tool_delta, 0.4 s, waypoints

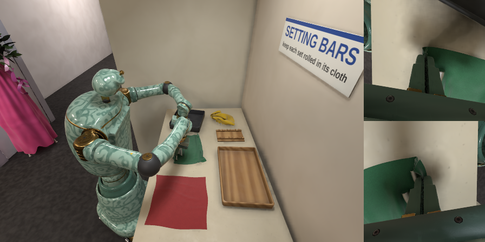R -80 738 737, -27 96 2, -96 -27 7, 2. L -73 746 934, -29 96 1, 96 29 -5, 2. Base. Camera 786, -3 57 82, 100 5 0

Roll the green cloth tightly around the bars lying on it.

R500487497491500500501 L500510496509500499501 B500500500
